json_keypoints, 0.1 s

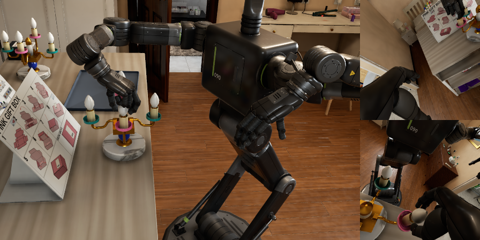R 419 -72 1101, -2 -3 -100, -80 60 -1, 35, tips 15 22 124, 24 71 125, 6 72 125, -10 41 66, -22 39 60. L 236 341 1183, 0 0 -100, -94 33 -1, 96, tips 15 12 123, 21 -106 124, 4 -106 125, -13 -107 122, -28 -104 102. Base. Camera 800 811 1652, -48 -70 -52, -84 54 5
{"right": {"points": [420.5, -68.2, 1221.2, 440.7, -88.4, 1101.5, 396.7, -55.8, 1101.1], "thumb": [14.8, 21.9, 124.0], "index": [23.8, 71.3, 125.2], "middle": [6.2, 72.0, 125.2], "ring": [-10.1, 40.7, 65.6], "little": [-21.5, 38.9, 59.6]}, "left": {"points": [235.8, 341.5, 1303.0, 181.8, 360.7, 1182.7, 291.1, 321.9, 1183.3], "thumb": [15.0, 12.0, 123.1], "index": [21.1, -105.6, 124.2], "middle": [4.0, -106.2, 125.3], "ring": [-12.5, -106.9, 121.5], "little": [-28.1, -104.4, 102.2]}, "base": [0.0, 0.0, 0.000]}

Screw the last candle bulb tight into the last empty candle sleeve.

{"right": {"points": [420.7, -67.8, 1221.1, 435.9, -84.4, 1101.4, 401.8, -59.1, 1101.0], "thumb": [14.8, 28.3, 123.9], "index": [23.8, 67.3, 125.2], "middle": [6.2, 67.1, 125.2], "ring": [-10.2, 40.8, 65.2], "little": [-21.3, 38.8, 59.7]}, "left": {"points": [236.0, 341.7, 1302.9, 181.9, 361.0, 1182.6, 291.2, 322.2, 1183.1]}, "base": [-0.1, -0.1, 0.000]}
